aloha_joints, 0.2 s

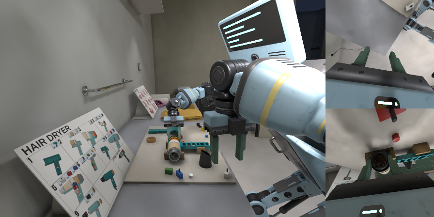R joints 130 34 -105 86 -46 54 -64, 569 -63 59, -10 67 -74, -99 -14 0, 46. L joints 156 75 -93 127 -66 106 -14, 368 340 195, 0 0 -100, -94 -35 1, 58. Torso joints 291. Base. Camera 441 748 424, 21 -95 -23, -98 -21 -5
[2.723, 1.308, -1.626, 2.224, -1.150, 1.856, -0.239, 0.52, 2.275, 0.601, -1.828, 1.502, -0.807, 0.944, -1.113, 0.41, 0.291, 0.000, 0.000, 0.000]

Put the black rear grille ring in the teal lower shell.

[2.723, 1.308, -1.626, 2.224, -1.150, 1.856, -0.239, 0.52, 2.275, 0.601, -1.828, 1.502, -0.807, 0.944, -1.113, 0.52, 0.291, 0.000, 0.000, 0.000]
